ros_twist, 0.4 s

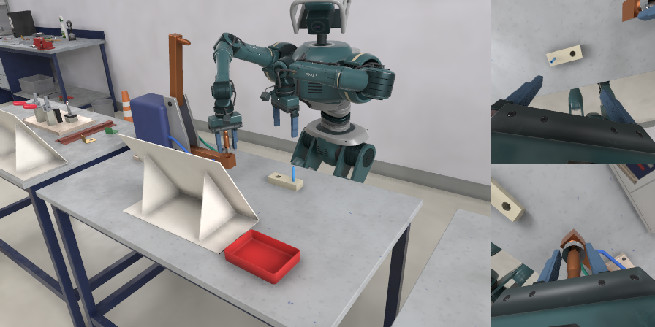R 523 9 129, 0 0 -100, 96 -27 0, 46. L 374 155 199, -1 -1 -100, -23 -97 1, 110. Base. Camera 1266 1132 710, -53 -73 -44, -79 61 -6

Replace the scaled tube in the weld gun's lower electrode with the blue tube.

right_twist: {linear: {x: 0.000, y: 0.000, z: 0.001}, angular: {x: 0.00, y: 0.00, z: 1.97}}
right_gripper: {position: 0.029}
left_twist: {linear: {x: 0.000, y: 0.000, z: 0.000}, angular: {x: 0.00, y: 0.00, z: 0.00}}
left_gripper: {position: 0.110}
cmd_vel: {linear: {x: 0.000, y: 0.000}, angular: {z: 0.000}}
